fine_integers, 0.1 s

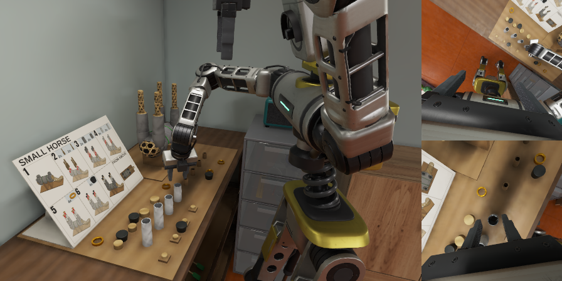R 392 -247 105, 11 -36 -93, -95 -30 0, 43. L 274 56 582, 0 0 -100, 0 -100 0, 110. Base. Camera 333 674 648, -6 -92 -40, -100 5 3
39162,-24695,10464,23225,-17076,4497,4337,27380,5573,58199,31399,6,1,11000,0,0,0

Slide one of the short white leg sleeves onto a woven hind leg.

39162,-24695,8364,23225,-17075,4494,4037,27381,5578,58190,31401,7,-1,11000,2,0,1
